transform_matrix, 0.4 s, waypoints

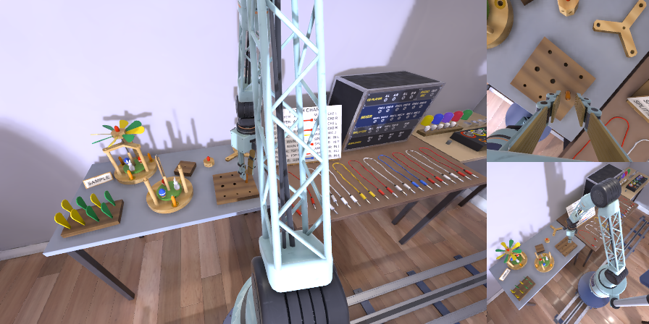R 438 -396 93, 0 0 -100, -13 -99 0, 38. Base. Camera 33 143 722, 48 -60 -64, -78 -62 0
matrix: 0.991 -0.133 -0.003 0.438 -0.133 -0.991 0.001 -0.396 -0.003 -0.001 -1.000 0.093; gripper: 0.038
base: 0.000 0.000 0.000

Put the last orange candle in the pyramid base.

matrix: 0.991 -0.134 0.004 0.438 -0.134 -0.991 0.000 -0.396 0.004 -0.001 -1.000 0.071; gripper: 0.007
